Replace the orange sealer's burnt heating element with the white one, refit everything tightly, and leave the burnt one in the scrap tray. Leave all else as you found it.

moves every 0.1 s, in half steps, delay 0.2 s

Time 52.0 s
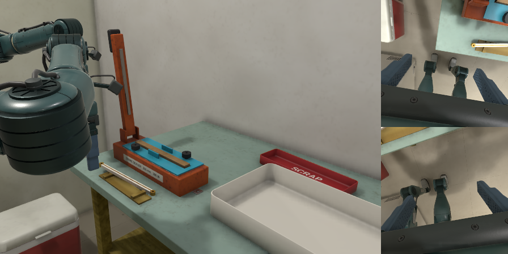C520 R441573405500600500564501423110e458529333 L414570484500600501565501424110e346531511

hold
B501499503
B503495511
B506489521
B510484531
B514480541
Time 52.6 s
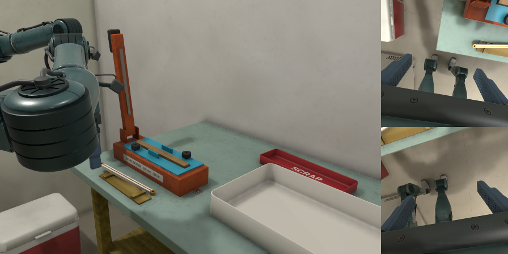C520 R442573407500600500566500425110e460529334 L413570485500600501567500426110e345531511

B516476550
B518472556
B521470562
B523468567
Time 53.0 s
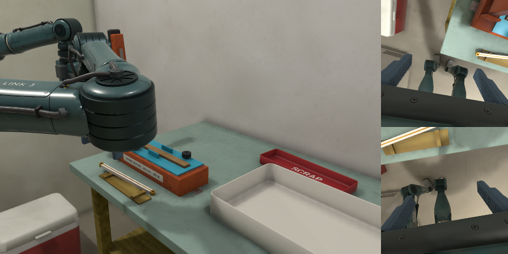C520 R450573418500600500575500434110e476529346 L411570492500600501576500435110e340531508

B523466571
B524466572
B524466572
B523466570
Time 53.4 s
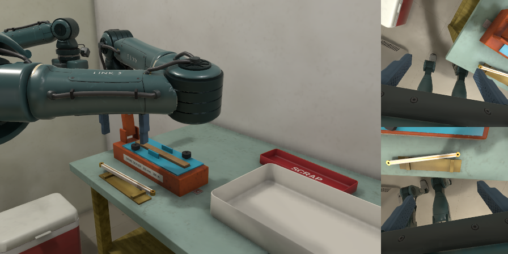C520 R459573437499600500587501451110e499529371 L405570501500600501588500452110e333531502

B522468567
B521471561
B518473555
B515477548
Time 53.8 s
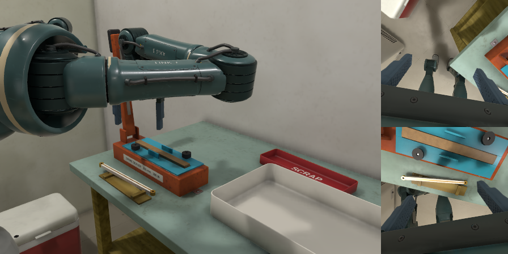C520 R464573458499600500596501471110e516530403 L398570508500600501596500472110e327531495

B513481540
B510485530
B506490520
B502495510
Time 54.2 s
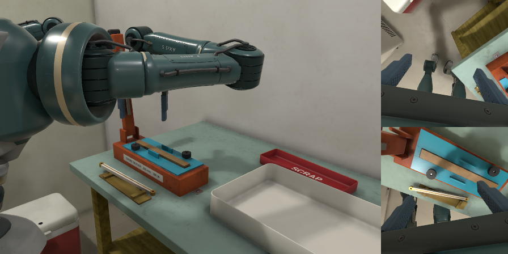C520 R464573472499600500599501484110e525529426 L392570513500600501599500486110e323531489

hold
hold
hold
hold
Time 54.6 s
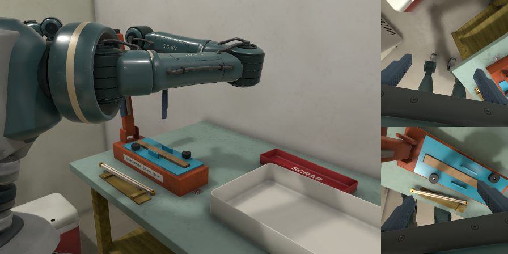C520 R464573474499600500599501487110e526529433 L391570513500600501599500488110e323531487

R509504496500510500460
R520510490500520500460
R530514486500526500460
R536516485500530500460
R540516484500534500460
